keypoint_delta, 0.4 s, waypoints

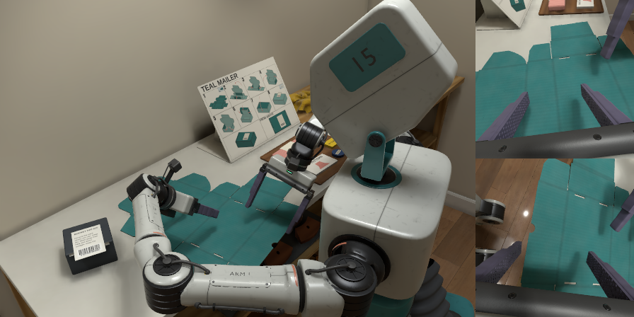R 52 753 905, -43 89 -17, -80 -29 52, 126. L -149 739 937, 39 70 59, 84 -2 -54, 100. Base. Camera 1606, -3 52 85, 100 5 0

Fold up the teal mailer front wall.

R499501500 L512554518500501500500499500 B500500500
